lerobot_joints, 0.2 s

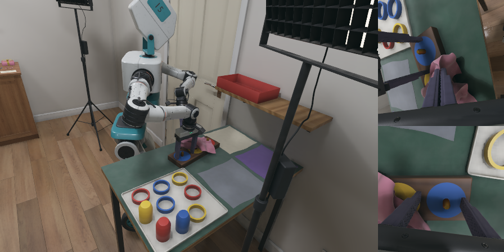R joints 99 93 -117 132 -98 76 100, 276 -353 43, -4 7 -100, -86 -51 0, 89. L joints 74 -7 -94 102 57 -61 -43, 278 -249 82, 7 -56 -82, -37 75 -55, 2. Torso joints 334. Base. Camera 148 -1281 723, 13 87 -48, 99 -10 8
{"right_j1.pos": 98.9, "right_j2.pos": 92.6, "right_j3.pos": -116.8, "right_j4.pos": 132.5, "right_j5.pos": -97.9, "right_j6.pos": 76.3, "right_j7.pos": 99.6, "right_grip.pos": 69, "left_j1.pos": 74.4, "left_j2.pos": -7.2, "left_j3.pos": -94.4, "left_j4.pos": 102.2, "left_j5.pos": 57.1, "left_j6.pos": -60.9, "left_j7.pos": -42.6, "left_grip.pos": 2, "t1.pos": 333.9, "forward.pos": 0.0, "left.pos": 0.0, "turn_left.pos": 0.0}

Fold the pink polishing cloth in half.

{"right_j1.pos": 97.3, "right_j2.pos": 92.6, "right_j3.pos": -118.8, "right_j4.pos": 130.9, "right_j5.pos": -99.0, "right_j6.pos": 73.1, "right_j7.pos": 98.2, "right_grip.pos": 70, "left_j1.pos": 74.2, "left_j2.pos": -7.8, "left_j3.pos": -94.1, "left_j4.pos": 102.0, "left_j5.pos": 58.6, "left_j6.pos": -60.1, "left_j7.pos": -43.6, "left_grip.pos": 0, "t1.pos": 332.5, "forward.pos": 0.0, "left.pos": 0.0, "turn_left.pos": 0.0}
